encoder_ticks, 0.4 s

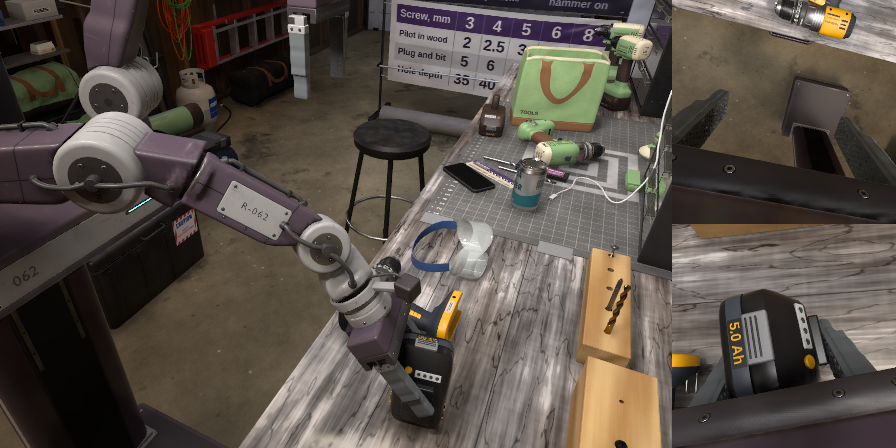R joints -27 77 47 -26 24 39, 670 75 76, 58 9 -81, 17 -99 1, 66. L joints 22 11 82 0 87 -22, 380 316 397, 0 0 -100, 0 -100 0, 110. Torso joints 801. Camera 754 -369 638, -38 74 -56, 89 45 0
1736,2921,2580,1749,2324,2487,66,2296,2176,2983,2048,3034,1800,110,801

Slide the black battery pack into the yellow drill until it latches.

1736,2874,2614,1760,2333,2476,56,2296,2174,2985,2048,3033,1800,110,801
